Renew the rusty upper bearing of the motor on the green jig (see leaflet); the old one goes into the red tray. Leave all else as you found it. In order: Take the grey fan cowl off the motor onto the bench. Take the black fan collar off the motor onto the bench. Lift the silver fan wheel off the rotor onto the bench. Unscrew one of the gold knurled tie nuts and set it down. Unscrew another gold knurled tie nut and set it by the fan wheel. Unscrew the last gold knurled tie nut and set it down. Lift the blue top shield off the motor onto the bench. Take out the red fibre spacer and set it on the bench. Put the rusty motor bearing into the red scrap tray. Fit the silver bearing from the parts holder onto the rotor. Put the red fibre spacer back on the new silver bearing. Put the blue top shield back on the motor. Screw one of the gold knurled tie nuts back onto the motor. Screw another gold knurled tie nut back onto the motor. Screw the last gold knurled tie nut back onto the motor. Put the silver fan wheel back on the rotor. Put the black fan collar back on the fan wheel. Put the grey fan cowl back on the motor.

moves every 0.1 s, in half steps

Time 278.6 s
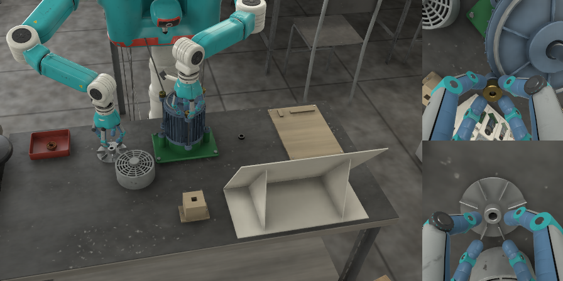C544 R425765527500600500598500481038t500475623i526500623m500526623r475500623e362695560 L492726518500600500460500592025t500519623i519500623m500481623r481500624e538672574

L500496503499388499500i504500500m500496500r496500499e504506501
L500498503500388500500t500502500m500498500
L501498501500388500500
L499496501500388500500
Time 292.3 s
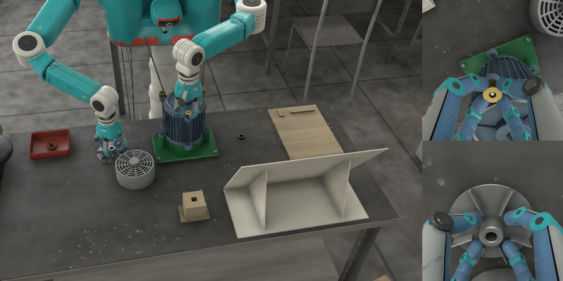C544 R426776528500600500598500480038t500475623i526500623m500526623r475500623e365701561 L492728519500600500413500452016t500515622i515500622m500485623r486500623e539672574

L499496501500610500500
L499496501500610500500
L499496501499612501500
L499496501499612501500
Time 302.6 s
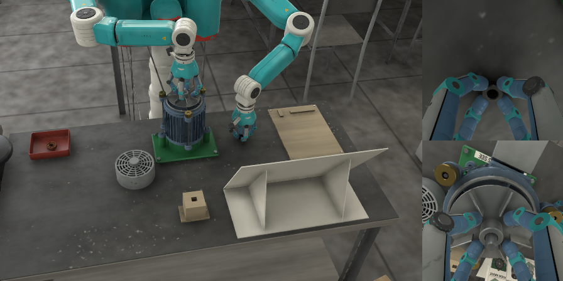C544 R488722538500600500598500481037t500475623i525500623m500526623r474500623e417673551 L540779550500600500402500479019t500516623i516500623m500483623r484500623e585698600

R499494501t500496500i504500500m500504500r496500500 L499494501i488500494m500512495
R499472501500498500500t500493500i506500500m500506500r494500500 L499478501t500493496i489500495m500510495r510500495
R499448499t500494500 L500458500t500494497i490500496m500510496r509500496
R482436485500494500500 L501434501i491500496m500509496
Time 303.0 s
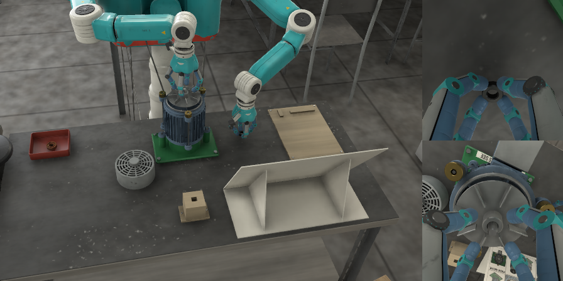C544 R487715538500600500598500482048t500469623i530500623m500531623r469500623e417671551 L540773550500600500402500479019t500516623i516500623m500483623r483500623e586695600

R462438468500490500500 L500412503r508500496
R439460448500488500500 L500396503e517440500
R426484435500488500500 L500392503499500499500t500495498i492500496m500508497r508500497
R421496430500488500500 L501390501
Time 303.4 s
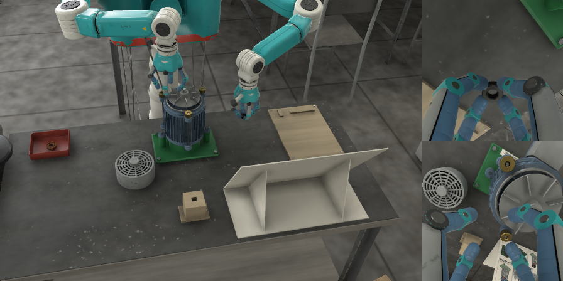C544 R474709525500600500600500491050t500468623i531500623m500531623r468500623e408667550 L540752550500600499402500479020t500516623i516500623m500483623r483500623e590683600

R419498428500488500500 L500390503
R419498428499490501500e452494497 L499388501e504468501
R421500430499490501500 L499388501
R425508431500488500500 L489392500
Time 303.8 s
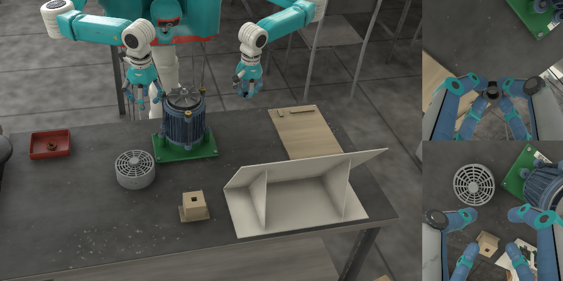C544 R457709509500600500600500499050t500468623i531500623m500531623r468500623e398666549 L540728550500600499402499479020t500516623i516500623m500483623r483500623e591674601

R429522438500488500500 L475394497
R452556461499488499500 L450410490e465432470
R480588483497488500500e486546500 L428428485e446440455
R494604497499488501500e496550501 L409450481501500499500e433472445
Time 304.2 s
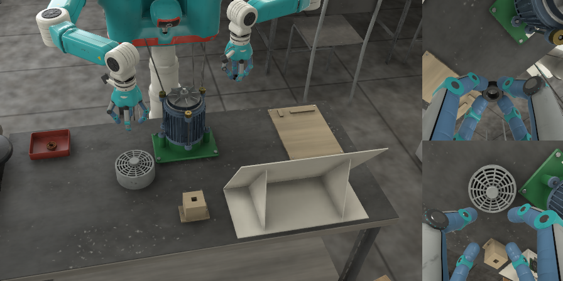C544 R449724502500600500600500508050t500468623i531500623m500531623r468500623e393673549 L527710547500600499402500479020t500516623i516500623m500483623r483500623e585662595

R501602501500488500500e503550503 L400472479
R501606504500488500500 L395490478
R499600501499490501500 L394496476
R500582503500492500500 L395498478
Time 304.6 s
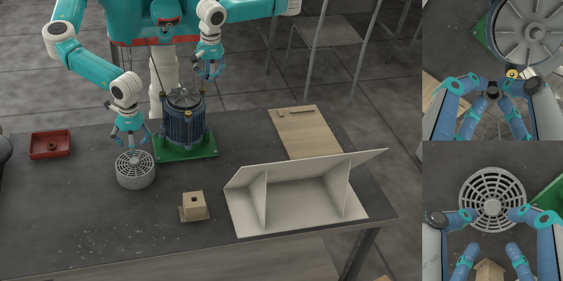C544 R449746502500600500599500516050t500468623i531500623m500531623r468500623e394684549 L505708541500600500402500479020t500516623i516500623m500483623r483500623e567661583

R500558503499494499500 L398496481
R500528503 L415496483
R499508501 L438498489
R501496501500500500500 L469498494
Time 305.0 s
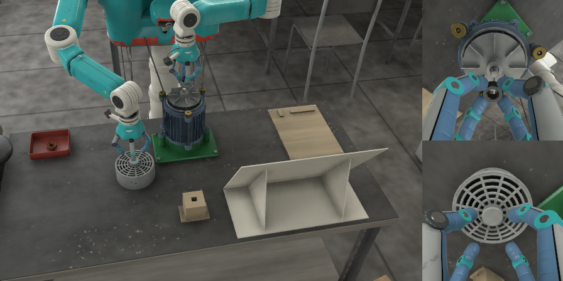C544 R449752502500600500598500518050t500468623i531500623m500531623r468500623e395689550 L488708538501600500402501479020t500516623i516500623m500483623r483500623e550660577

hold
hold
hold
R499514501 L499512501
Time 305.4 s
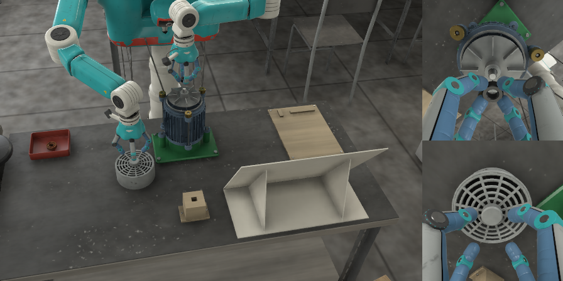C544 R449752502500600500598500518050t500468623i531500623m500531623r468500623e395689550 L488709537500600499402500479020t500516623i516500623m500483623r483500623e549660577

R500530500 L497526500
R501540501 L499528501
R501538501 L500522500
R500530503 L500518503
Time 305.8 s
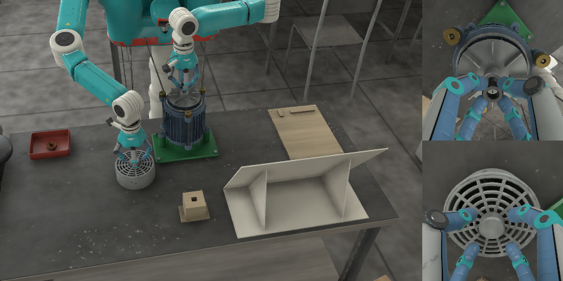C544 R449761502500600500598500518050t500468623i531500623m500531623r468500623e398693551 L488715537500600499402500479020t500516623i516500623m500483623r483500623e549664576

R499520501 L500516503
R499510501 L500510503
hold
hold
Li493500497m500508496
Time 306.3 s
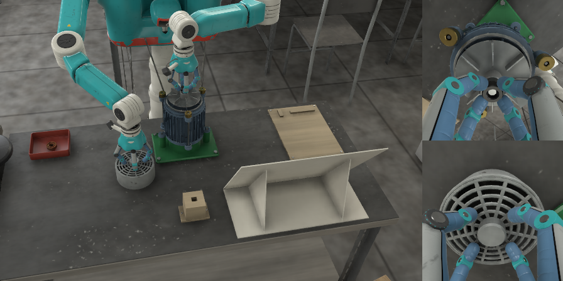C544 R449764502500600500598500518050t500468623i531500623m500531623r468500623e398695552 L488717537500600499402500479020t500516623i516500623m500483623r483500623e549665576

Lt500493497i490500496m500511495r511500495
L500504500t500486492i480500489m500521488r520500488
L500510500t500479487i471500481m500529480r529500480
L499514501i471500480
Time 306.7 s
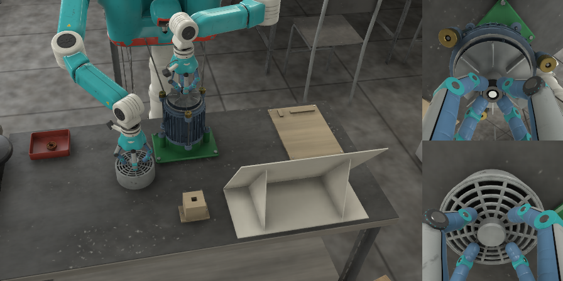C544 R449764502500600500598500518050t500468623i531500623m500531623r468500623e398695552 L488718537500600499402500479018t500515622i516500623m500484622r484500622e549666576

L500512503m500529480
L500508503
hold
hold
L500498503
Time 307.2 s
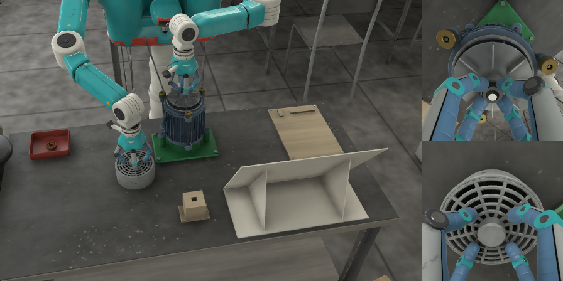C544 R449763502500600500598500518050t500468623i531500623m500531623r468500623e398695552 L488719537500600499402500479018t500515622i515500622m500484622r484500622e549666576

L500490503
hold
hold
hold
L499494501t500483490i476500485m500525484r524500485
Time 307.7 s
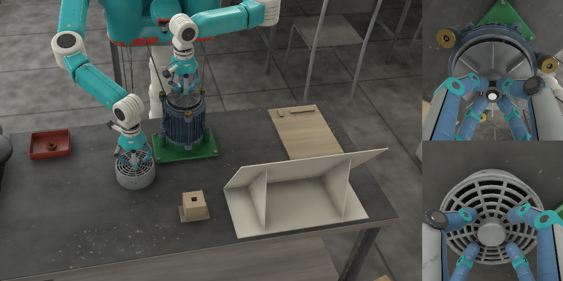C544 R449763502500600500598500518050t500468623i531500623m500531623r468500623e398695552 L488719537500600499402500479018t500515622i515500622m500484622r484500622e549666576

Rt500504500i496500500m500496500r504500500 L499496501t500488494i483500491m500518490r517500491
Rm500495500 Lt500496498i494500497m500506497r506500497
Rt500504500i496500500m500495500r505500500 L500498503t500501500i501500500m500499500r499500500
Rt500504500i496500500m500495500r505500500 Lt500502500i502500500m500498500r498500500
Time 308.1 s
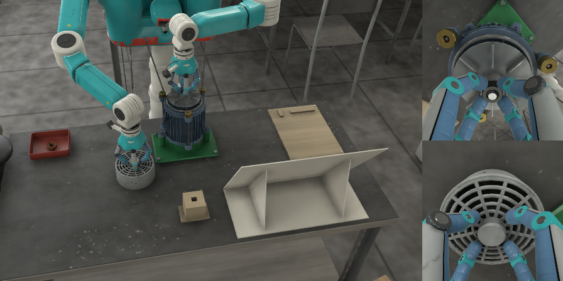C544 R449763502500600500598500518041t500472623i528500623m500527623r472500623e398695552 L488719537500600499402500479021t500517623i517500623m500482623r482500623e549666576

Rt500504500i496500500m500495500r505500500 Lt500503500i503500500m500498500r497500500
Rt500504500i496500500m500495500r505500500 Lt500504500i503500500m500497500r497500500
Rt500504500i496500500m500495500r505500500 Lt500506500i507500500m500494500r494500500
Rt500504500i496500500m500495500r505500500 Lt500506500
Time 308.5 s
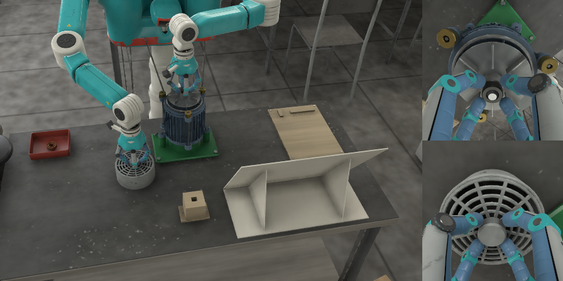C544 R449763502500600500598500518031t500477623i523500623m500522623r477500623e398695552 L488719537500600499402500479030t500522623i521500623m500478623r478500623e549666576

Rt500504500i496500500m500495500r505500500
Rt500502500i496500500m500499500r499500500
Rt500499500i496500500
Rt500503499i497500499m500495498r505500498
Rt500507498i493500497m500489496r512500496
Rt500508497i492500496m500488495r513500496
Ri492500496r511500496
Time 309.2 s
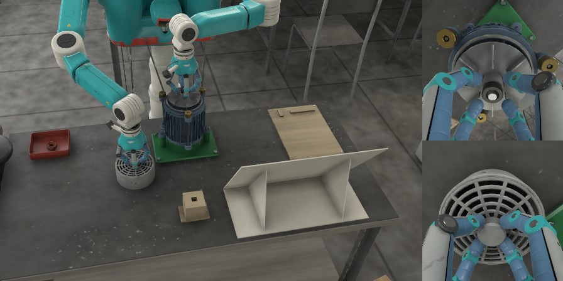C544 R449763502500600500598500518028t500479623i520500623m500520623r479500623e398695552 L488719537500600499402500479036t500525623i525500623m500475623r476500623e549666576

hold
hold
R499478501 L500474503
R499454501 L500448503t500505500i505500500m500494500r494500500
R501424501e486458489 L500424503t500512500i512500500m500488500r488500500
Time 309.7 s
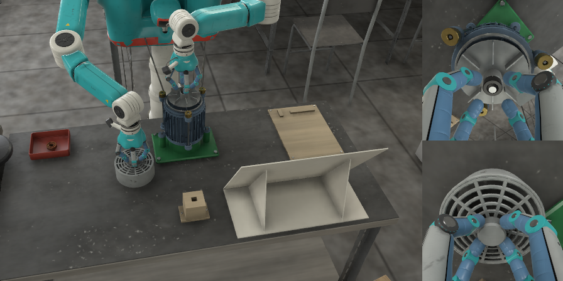C544 R449760501500600500598500518028t500479623i520500622m500520623r479500623e397693551 L488714537500600499402500479038t500526623i525500623m500475623r475500623e549663576

R501404504t500508497i490500496m500487495r513500495e484450487 L510416507
R501390501t500509496i489500495m500486494r514500494e486442489 L538430521
R501388501t500510496i488500495m500485494 L567456538
R501386501r514500494 L586478546
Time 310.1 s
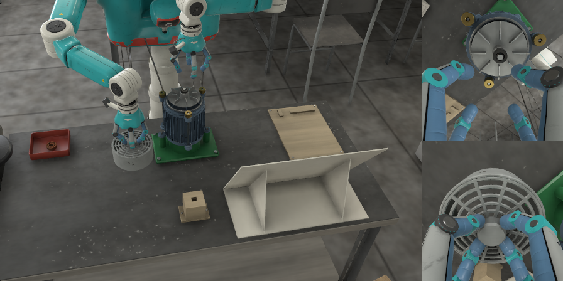C544 R449738502500600500598500518027t500479623i520500622m500520623r479500623e394681549 L495700541500600499402500479059t500537623i536500623m500464623r464500623e557656580

R501386501 L594492551
R500384503 L594496553
R501384504 L594498553
R511388511 L594498551
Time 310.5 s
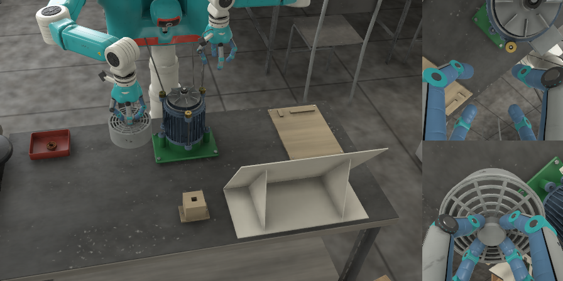C544 R449714502500600500598500518027t500479623i520500622m500520624r479500623e394669549 L516700552500600499402500479060t500537623i537500623m500464623r464500623e577657590

R523394523 L594498551
R541410541e525450506 L592498552
R558430558e531458506 L592498552
R571456568e537476506 L594498551
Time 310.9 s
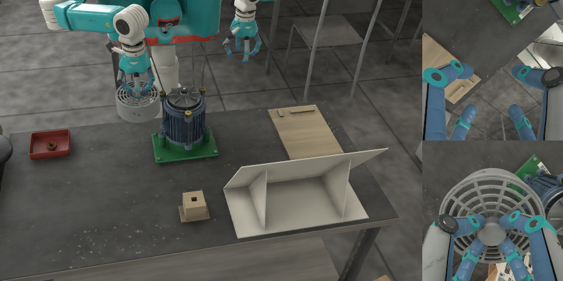C544 R457696510500600500598500518027t500479623i520500622m500520624r479500623e399659550 L536700563500600499402500479060t500537623i537500623m500464623r464500623e593657606

R577476573e541488504 L588498548
R579490576e545494506 L571498539
R581494578 L548496528
R578496578 L524496515
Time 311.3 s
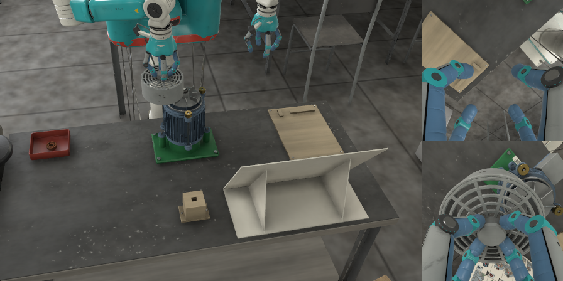C544 R475693526500600500598500518027t500479623i520500622m500520624r479500623e409657551 L551700571500600499402499479060t500537623i537500623m500464623r464500623e602656622

R574496573
R557504556
R538508538 L499498501
R518504518500500500500
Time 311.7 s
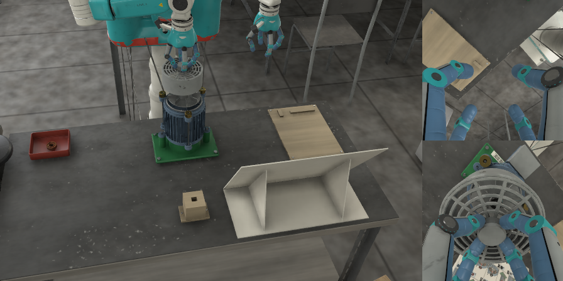C544 R487695538500600500598500518027t500479623i520500622m500520624r479500623e418658553 L552700571500600500402500479060t500537623i537500623m500464623r464500623e603656623

hold
R499496501
hold
R499498501
R499514501
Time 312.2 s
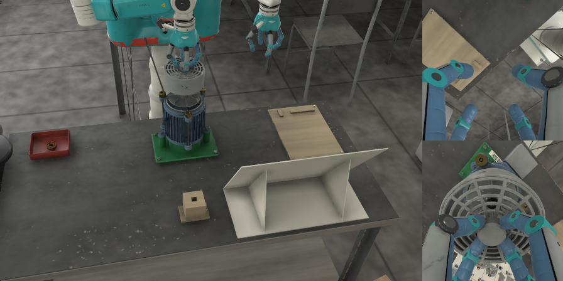C544 R488695538500600500598500518027t500479623i520500622m500520624r479500623e419658553 L552700571500600500402500479060t500537623i537500623m500464623r464500623e603656623

R497532503
R497540503
R499540501
R500540503
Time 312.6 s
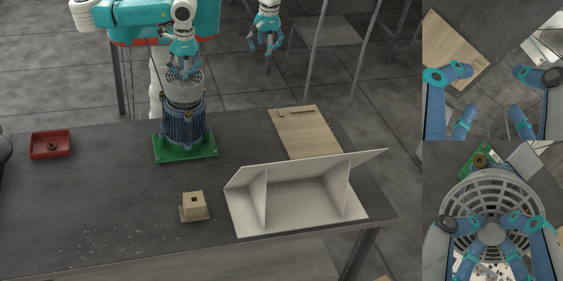C544 R488704538500600500598500518027t500479623i520500622m500520624r479500623e418663552 L552700571500600500402500479060t500537623i537500623m500464623r464500623e603656623

R500538503
R499532501i489499495r515499493e497516497
R499524501e496510499
R499520501e496508499
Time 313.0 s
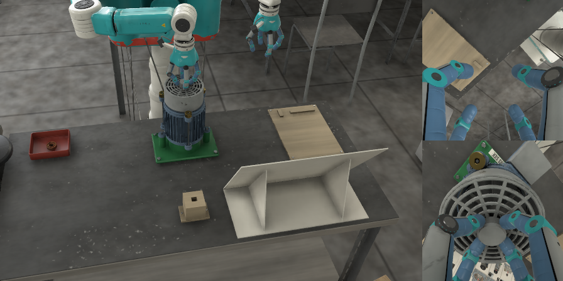C544 R488711538500600500598500518027t500479623i520500622m500520624r479500623e417667552 L552700571500600500402500479060t500537623i537500623m500464623r464500623e603656623

R500516503
R499510501
hold
Ri489499496r514499494
hold
R499506501t500512494i486499494m500483492r517499492
R499498501t500519490i477499487m500474484r526499485
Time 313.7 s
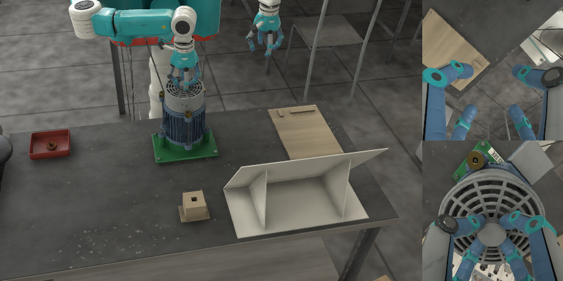C544 R488713538500600500598500518027t500479623i520500622m500519623r479500623e417667551 L552700572500600500402500479060t500537623i537500623m500464623r464500623e603656623

R499490501t500522487i472499483m500469480r531499481
R499490501i472499482m500469479r531499480
Rt500522487i472499483r531499480
Ri472499483m500469480r531499481
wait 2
R499492501
R499496501t500517491i478499488m500475486r524499486
R499498501t500506498i492500497m500491497r509500497
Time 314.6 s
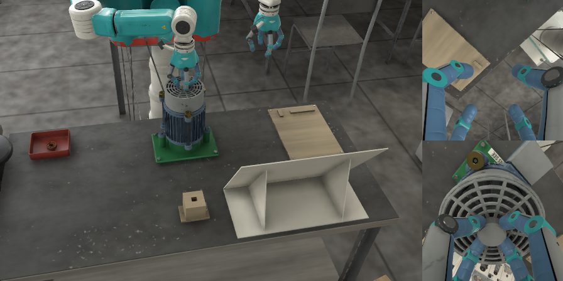C544 R488713538500600500598500518026t500480623i519500622m500519623r479500623e417667552 L552700571500600500402500479060t500537623i537500623m500464623r464500623e603656623

Rt500499500i501500500m500501500r499500500
Rt500498500i502500500m500502500r498500500
Rt500497500i503500500m500503500r497500500
Rt500496500i504500500m500503500r496500500
Rt500491500i510500500m500512499r491500500
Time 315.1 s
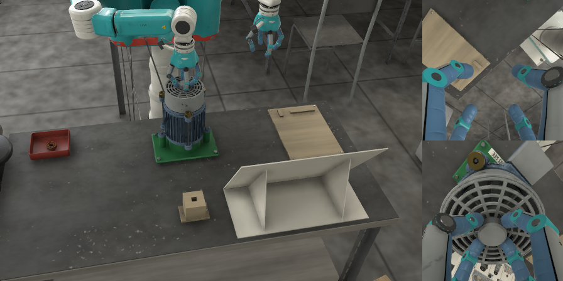C544 R488713538500600500598500518033t500476623i523500623m500523624r476500623e417667552 L552700571500600500402500479060t500537623i537500623m500464623r464500623e603656623

Rm500510499
Rm500507500
Rm500503500
hold
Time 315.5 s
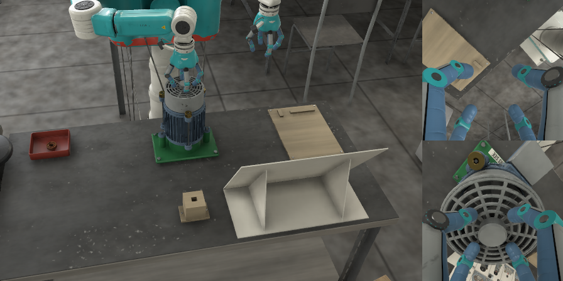C544 R488713538500600500598500518050t500468623i531500623m500532623r469500623e417667552 L552700571500600500402500479060t500537623i537500623m500464623r464500623e603656623

hold
R499476501
R497452503t500496500i504500500m500504500r496500500
R492434503500506500500t500495500i505500500m500505500r495500500
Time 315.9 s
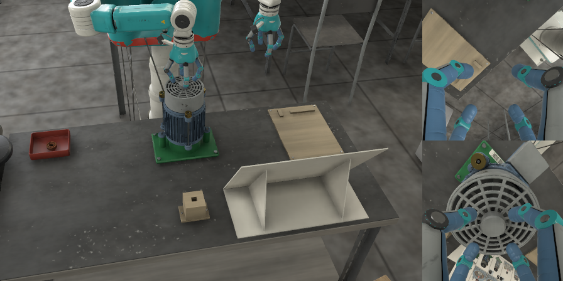C544 R487707538500600500598500518054t500467623i533500623m500533623r467500623e417665552 L552700571500600500402500479060t500537623i537500623m500464623r464500623e603656623

R479430504500512500500
R446452503500516500500
R415480506500518500500e415488486
R398496506500518500500e397480490
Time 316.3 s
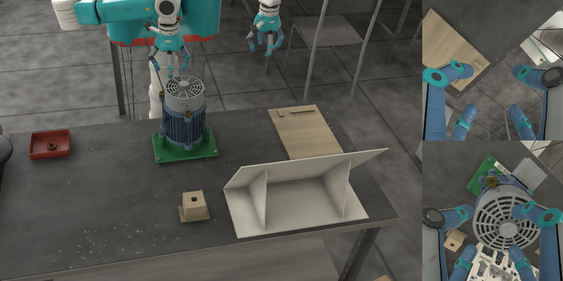C544 R474699539500600499600500506060t500464623i536500623m500537623r464500623e407660550 L552700571500600500402500479060t500537623i537500623m500464623r464500623e603656623

R398498509500518500500e395482498
R400496510501518501500
R400496510501518501500
R398498506500518500500
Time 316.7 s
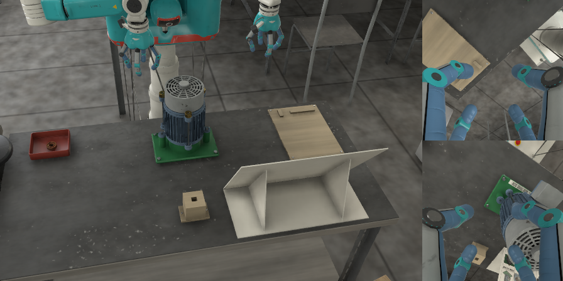C544 R452699540500600499600500492060t500464623i537500623m500537623r463500623e384658551 L552700571500600500402500479060t500537623i537500623m500464623r464500623e603656623

R400498507500518500500
R400496507501516501500
R400496507501516501500
R402496507500518500500
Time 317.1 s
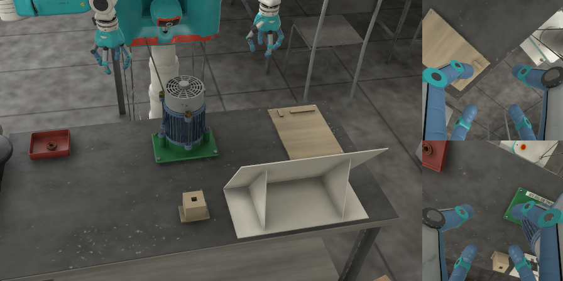C544 R430699541500600499598500479060t500464623i537500623m500537623r463500623e363659557 L552700571500600500402500479060t500537623i537500623m500464623r464500623e603656623

R407496509500516500500e418492548
R425496507501512501500e438488543
R448498504501510501500e458494531
R473498502
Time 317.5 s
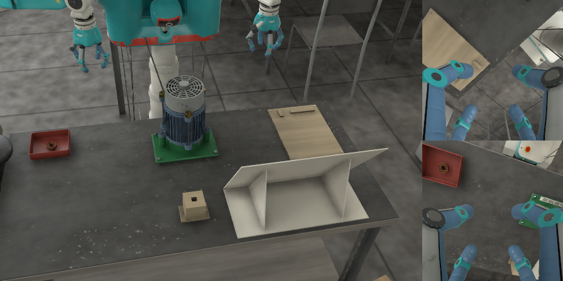C544 R416699542500600500596500471060t500463623i537500623m500537623r463500623e349657566 L552700572500600500402500479060t500537623i537500623m500464623r464500623e603656623

hold
hold
hold
hold
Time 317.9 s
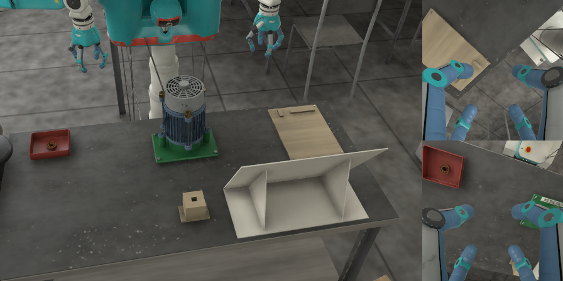C544 R416699542499600500596500471060t500463623i537500623m500537623r463500623e348657566 L552700571500600500402500479060t500537623i537500623m500464623r464500623e603656623

hold
hold
hold
hold
